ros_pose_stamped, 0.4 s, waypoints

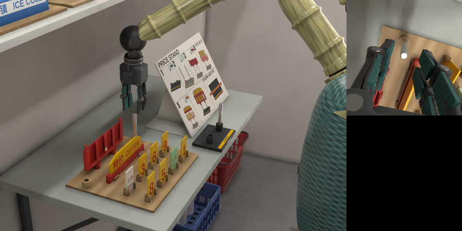R 787 -29 154, 0 0 -100, -100 -6 0, 40. Base. Camera -29 1239 866, 42 -79 -45, -88 -47 2
pose: {position: {x: 0.7868, y: -0.0290, z: 0.1540}, orientation: {x: -0.729, y: 0.684, z: 0.002, w: 0.001}}
gripper: {position: 0.0401}
base: {forward: 0.0000, left: 0.0000, turn_left: 0.000}

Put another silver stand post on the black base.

pose: {position: {x: 0.7887, y: -0.0291, z: 0.0999}, orientation: {x: -0.727, y: 0.686, z: 0.002, w: 0.001}}
